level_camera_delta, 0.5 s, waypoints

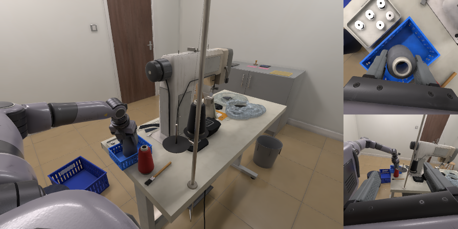R 248 66 36, -61 7 79, 73 -35 59, 94. L -191 446 606, 4 93 35, 99 1 -15, 56. Camera 528, 0 46 89, 100 0 0

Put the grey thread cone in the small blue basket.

R500500500 L501504500501500500485
